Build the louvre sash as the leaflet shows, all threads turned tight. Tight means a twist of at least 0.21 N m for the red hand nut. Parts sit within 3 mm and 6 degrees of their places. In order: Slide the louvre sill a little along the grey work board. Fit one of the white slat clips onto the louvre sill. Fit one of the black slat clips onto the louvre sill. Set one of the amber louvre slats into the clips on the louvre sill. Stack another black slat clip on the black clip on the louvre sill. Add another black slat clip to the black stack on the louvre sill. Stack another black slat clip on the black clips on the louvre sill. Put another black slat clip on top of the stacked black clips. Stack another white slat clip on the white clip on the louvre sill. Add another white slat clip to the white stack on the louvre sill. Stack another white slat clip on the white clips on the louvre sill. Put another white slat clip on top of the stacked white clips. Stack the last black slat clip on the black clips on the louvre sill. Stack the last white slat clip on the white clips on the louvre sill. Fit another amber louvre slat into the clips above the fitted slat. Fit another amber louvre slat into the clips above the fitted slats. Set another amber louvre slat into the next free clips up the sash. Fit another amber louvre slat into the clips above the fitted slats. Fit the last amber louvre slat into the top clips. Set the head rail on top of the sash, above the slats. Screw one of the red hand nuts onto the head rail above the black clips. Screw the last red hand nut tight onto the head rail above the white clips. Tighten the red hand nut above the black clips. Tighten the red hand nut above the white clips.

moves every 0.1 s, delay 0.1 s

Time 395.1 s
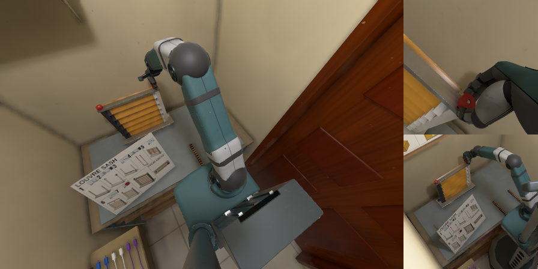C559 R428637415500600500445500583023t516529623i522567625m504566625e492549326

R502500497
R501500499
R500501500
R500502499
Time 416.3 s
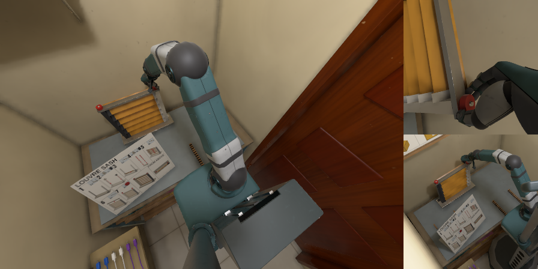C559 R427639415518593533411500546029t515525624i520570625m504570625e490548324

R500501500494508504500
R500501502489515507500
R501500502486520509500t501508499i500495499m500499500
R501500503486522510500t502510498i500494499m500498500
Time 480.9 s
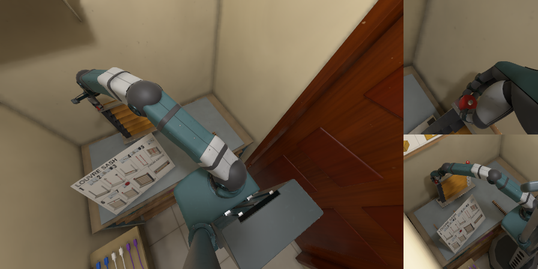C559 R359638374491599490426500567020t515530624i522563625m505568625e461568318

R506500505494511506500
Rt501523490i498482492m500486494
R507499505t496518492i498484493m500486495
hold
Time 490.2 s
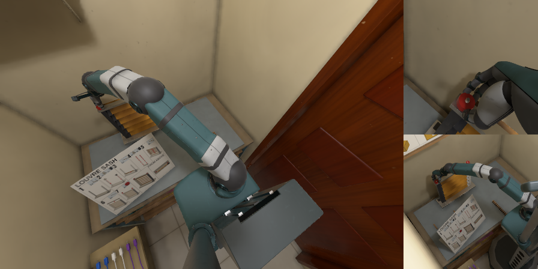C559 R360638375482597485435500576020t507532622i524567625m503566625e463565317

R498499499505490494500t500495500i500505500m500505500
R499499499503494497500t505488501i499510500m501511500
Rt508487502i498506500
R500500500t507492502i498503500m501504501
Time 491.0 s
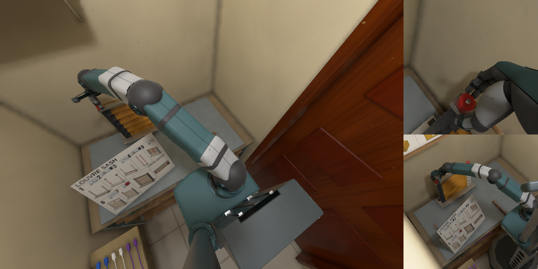C559 R359638375490599490426500568043t514518624i521575625m504575626e461567318

R501486501
R504475503
R514473508501501499500
R525481514501502499500
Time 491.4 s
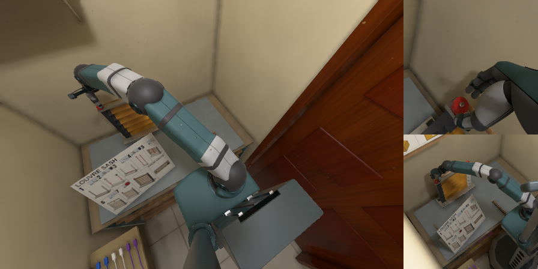C559 R361632376490599490427500568042t515518625i521575625m504575626e463566317

R539492522502503499500
R549499528502504498500
R555502532502505497500
R557503533502506497500
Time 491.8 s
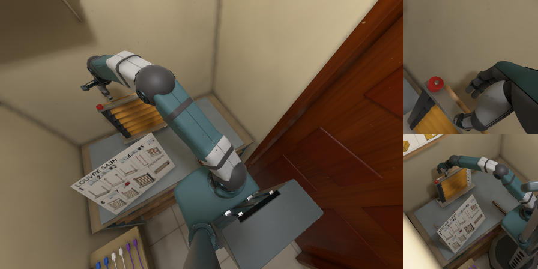C559 R377629385492599493430499571042t515518625i521575625m504575626e471557318

R558504533502506497500
R558503533502506497500
R558503534502506497500
R558503534502506497500
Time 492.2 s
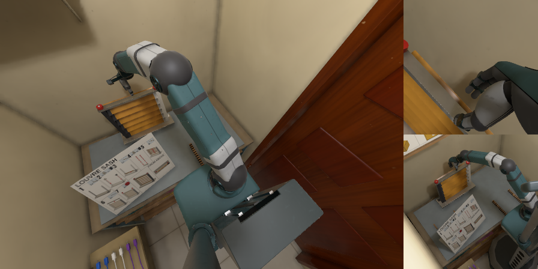C559 R400630399495600496436500577042t515518625i521575625m504575626e481551320

R556503533502506497500
R552503530502506497500
R543503524501505498500
R531502518501503498500
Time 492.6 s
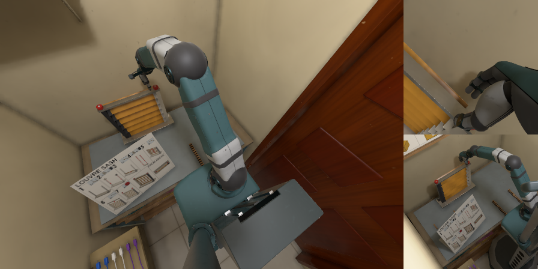C559 R422631411498600499443500582042t515518625i521575625m504575626e490548323

R517501510
hold
hold
hold
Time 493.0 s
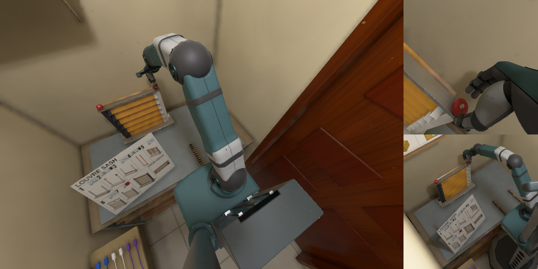C559 R428632415500600500445500583042t515518625i521575625m504575626e493547324

R501506501
R501512501
R500515501
R499513501
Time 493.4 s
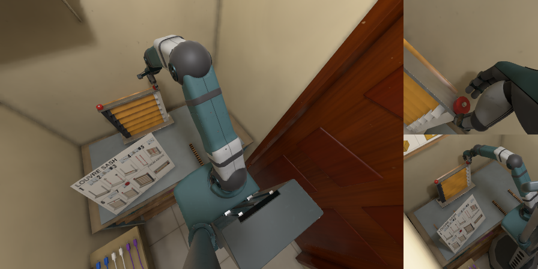C559 R428635415500600500445500583042t515518625i521575625m504575626e492548325

R500508500
hold
hold
R500500500
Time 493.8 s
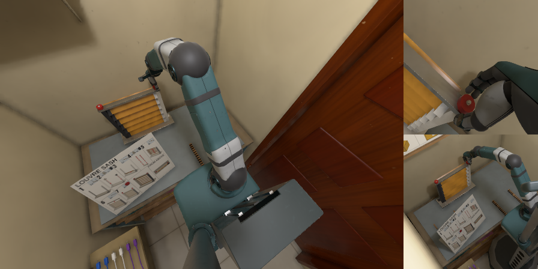C559 R428638415500600500445500583042t515518625i521575625m504575626e492549326

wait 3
R500500500
hold
hold
R499501499506486493500t500501500
R499502498513473485500
R498502497519466482500
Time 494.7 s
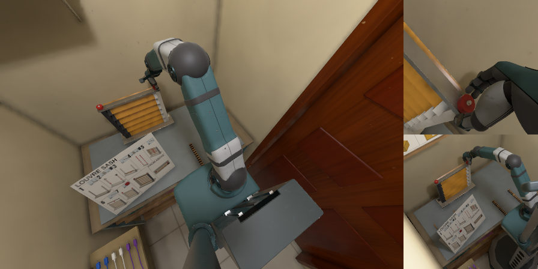C559 R428638415506600506435499576042t515518625i521575625m504575626e491549326

R498501496520468484500t500506500i500494500m500494500
R499500496514479490500t500512500i500488500m500487500
Rt500512500i500488500m500487500
Rt501505499i500497499m500498499
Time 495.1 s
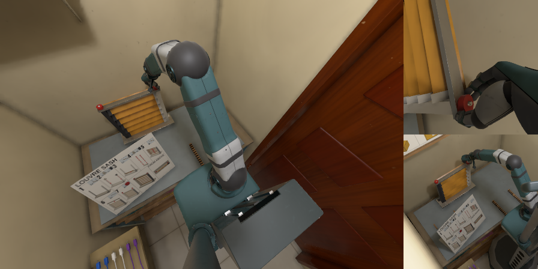C559 R428638415518593533412500547028t515525625i521568626m504567626e491547323

Rt501514496i499493497m500499498
Rt503526490i499485494m500495496
R500500501499502501500t503532487i499480493m500491496
R500499502494508504500
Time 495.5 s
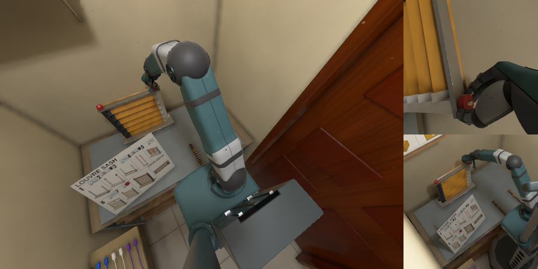C559 R428638415518593533412500548024t516528624i521568625m504566625e491547323

R500499504488516507500t502531488i500478492m500490497
R500499505486521510500
R502499504487522511500
R502499504488523512500t505532487i498480493
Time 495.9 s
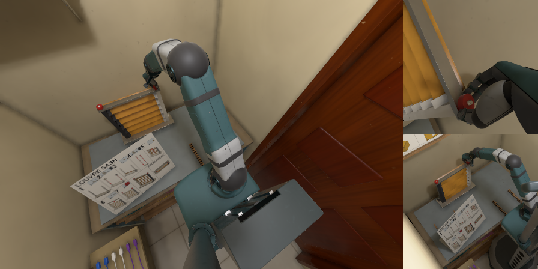C559 R428638415512598515425500566023t513528624i523566625m504565624e491549325

R502499504490522512500
R503499503494514508500
Rt512531487
hold
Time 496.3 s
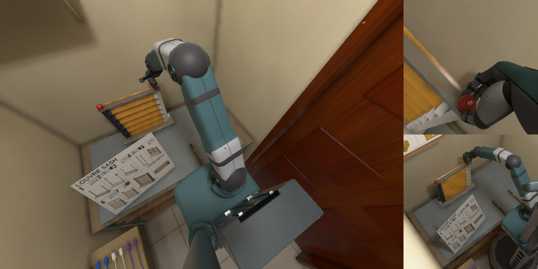C559 R428638415501600502443500582021t508529623i523564625m503565624e491549326

R502499502499501500500t514531487
hold
Rt515531488i497481493
R503499503500502501500
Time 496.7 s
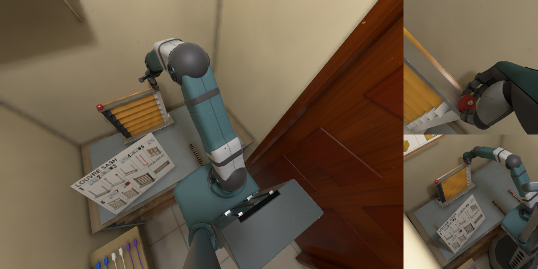C559 R428638415502600501443500582021t508529623i523564625m503565625e491549326

R504499503498507504500
R505500503496513508500t515532487
R505500504494516510500
R505500503494517510500t516532487i497480492
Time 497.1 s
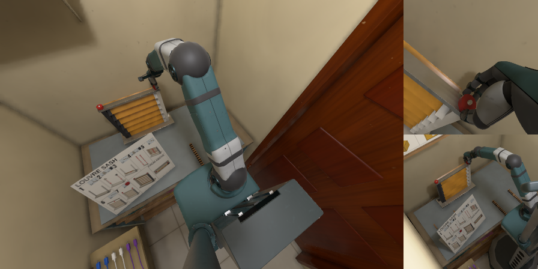C559 R428638415494600498452499588021t509529623i523565625m504565624e492549326

R504500502495516511500
R504501501497515511500t517531487m501493497
R504501501498510507500
hold
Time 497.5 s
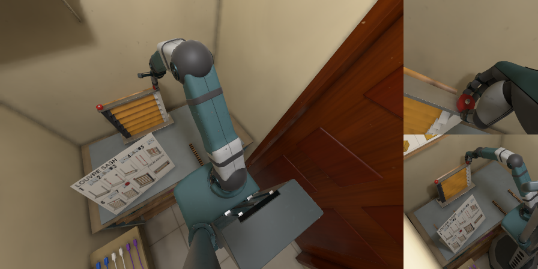C559 R428638415479598495472499596020t509530623i523565625m504564624e493548325

hold
R500500501501495496500t514524491i498484494m500494498
R499500501502489492500t505508498i499494498m500498499
R498500500503488491500t500499500i500501500m500501500
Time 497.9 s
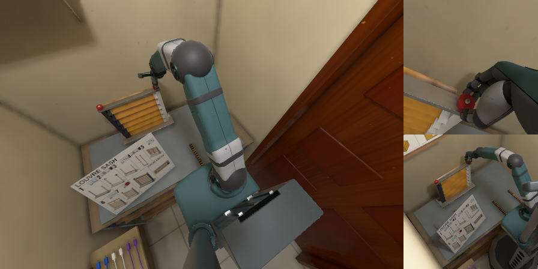C559 R429638415483598495468499595020t510530623i523565625m505564624e493548325

R497500500503489493500t499497500i500503500m500503500
R498500500502493496500t499496500i500505500m500506500
R499499500t503489500i499510500m500512501
Rt506489500i498507500m500509501
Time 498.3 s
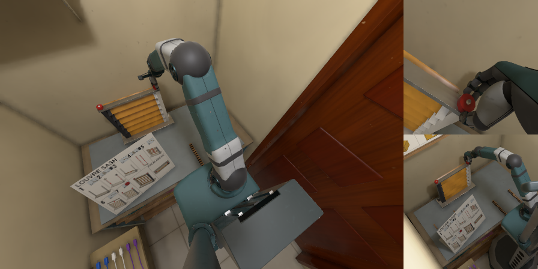C559 R428638415492600497456500590029t509525623i523569625m505569624e492549326

R500499500500500500500t505494501m500504501
Rt503499501
hold
R500498500t501501500
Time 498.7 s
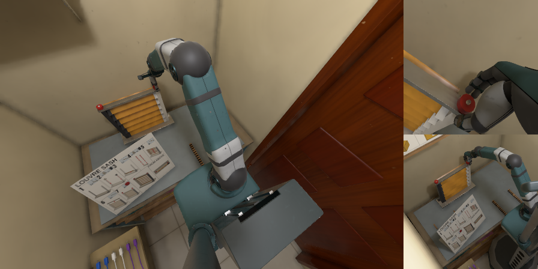C559 R428638415492600497456500590043t514517624i522575625m505575625e492549326

R501487500m499500500
R502475498t501495500i500506500m499507500
R507468491500499499500t500489500i500511500m500512500
R513469481500498498500t500490500
